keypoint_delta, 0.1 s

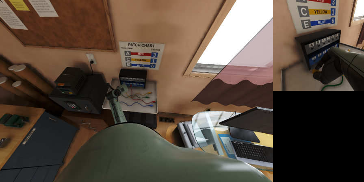R -168 753 591, -33 76 56, 86 0 51, 1, tips 21 41 149, 23 69 151, 8 54 76, -13 51 67. Head -15 54. Camera 826, 0 81 59, 100 0 0

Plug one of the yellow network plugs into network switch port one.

R495498494526500514521500505t502520493i502480492m500499501r500500500
